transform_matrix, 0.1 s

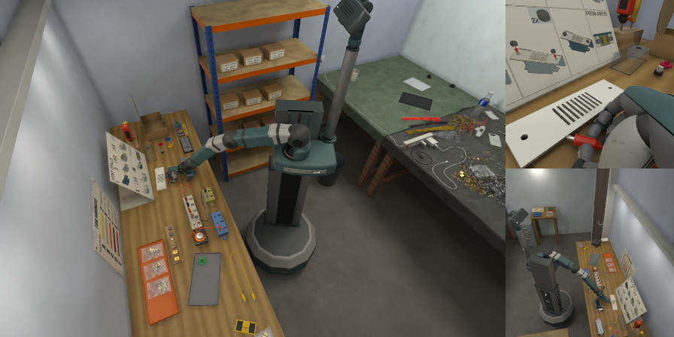R 16 -765 -4, 41 -38 -83, -68 -74 0, 1, tips 18 34 106, 19 57 107, 7 43 68. Base. Camera 1029 -130 1311, -66 -6 -75, -9 100 0
matrix: 0.611 -0.676 0.412 0.016 -0.561 -0.737 -0.377 -0.765 0.559 -0.001 -0.829 -0.004; gripper: 0.001; thumb: 0.018 0.034 0.106; index: 0.019 0.057 0.107; middle: 0.007 0.043 0.068
base: 0.000 0.000 0.000

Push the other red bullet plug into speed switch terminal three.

matrix: 0.610 -0.677 0.412 0.016 -0.562 -0.736 -0.376 -0.765 0.558 -0.002 -0.830 -0.004; gripper: 0.000; thumb: 0.018 0.037 0.105; index: 0.020 0.053 0.106; middle: 0.007 0.043 0.065
